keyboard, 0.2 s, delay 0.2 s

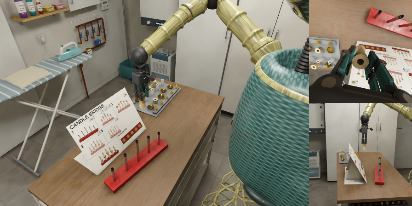R -78 661 963, 1 100 1, -68 1 -74, 34. Base. Camera 947, -1 60 80, 100 1 0

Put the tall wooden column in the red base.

> a7 r5 s47 x9
